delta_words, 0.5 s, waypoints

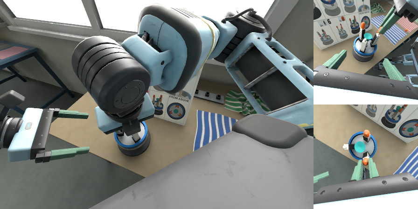R -74 283 152, -9 98 19, 91 1 41, 17. L -218 290 139, 72 62 32, 41 0 -91, 108. Base. Head -25 50. Camera 1279, 0 77 64, 100 0 0

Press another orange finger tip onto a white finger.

R right 1 down 3 away 1 close 6 L right 0 B500500500 E500500
